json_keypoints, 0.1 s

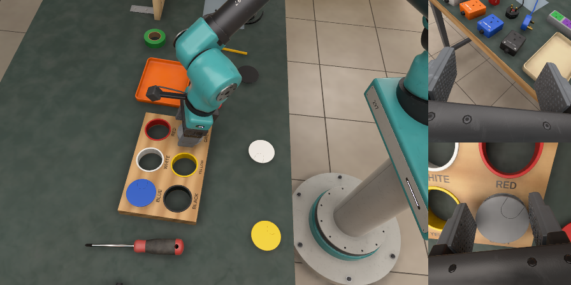R 738 -42 52, 31 1 -95, 2 -100 0, 64. L 423 499 196, 83 46 -31, 49 -87 3, 94. Camera 761 391 739, -11 -49 -86, -99 11 6
{"right": {"points": [700.0, -42.9, 165.9, 737.0, -0.3, 52.0, 738.4, -83.9, 51.9]}, "left": {"points": [323.0, 444.3, 232.8, 451.0, 449.6, 197.6, 395.2, 548.9, 194.3]}}

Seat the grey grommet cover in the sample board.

{"right": {"points": [700.4, -42.8, 160.0, 737.2, -5.3, 46.0, 738.3, -78.9, 45.9]}}
